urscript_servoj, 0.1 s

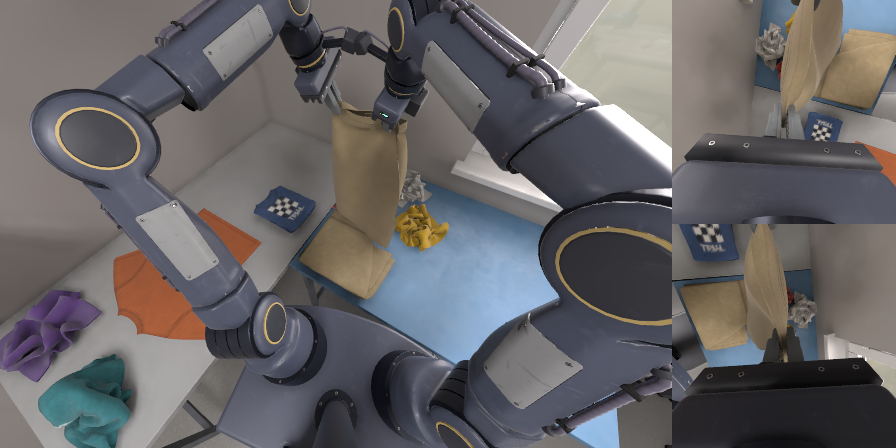R joints -55 33 -18 62 -18 74 -36, 512 57 1270, 45 10 -89, 87 -27 41, 8. L joints 17 19 42 68 -24 77 -81, 541 187 1270, 38 -27 -89, -90 10 -42, 6. Torso joints 554. Base. Camera 40 24 1556, 53 18 -83, 32 -95 0
servoj([-0.9572, 0.5780, -0.3184, 1.0859, -0.3123, 1.2887, -0.6354]) # right
rq_move(237) # right
servoj([0.2975, 0.3340, 0.7352, 1.1930, -0.4187, 1.3505, -1.4109]) # left
rq_move(240) # left
set_torso([0.554])
set_base([0.000, 0.000, 0.0000])

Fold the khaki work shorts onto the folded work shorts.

servoj([-0.9634, 0.5692, -0.3192, 1.1278, -0.3183, 1.2591, -0.6219]) # right
rq_move(243) # right
servoj([0.3192, 0.3192, 0.7344, 1.2369, -0.4056, 1.3166, -1.4153]) # left
rq_move(246) # left
set_base([0.000, 0.000, 0.0005])
